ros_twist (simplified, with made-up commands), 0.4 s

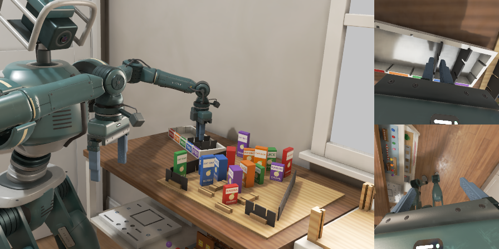R 365 -202 243, 0 0 -100, 0 -100 0, 110. L 297 657 53, 1 0 -100, 72 -69 0, 16. Base. Camera 866 -1038 647, -33 90 -29, 93 36 4

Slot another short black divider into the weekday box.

right_twist: {linear: {x: 0.000, y: 0.000, z: 0.000}, angular: {x: 0.00, y: 0.00, z: 0.00}}
right_gripper: {position: 0.110}
left_twist: {linear: {x: 0.018, y: -0.104, z: 0.125}, angular: {x: 0.00, y: -0.01, z: -0.19}}
left_gripper: {position: 0.020}
cmd_vel: {linear: {x: 0.000, y: 0.000}, angular: {z: 0.000}}
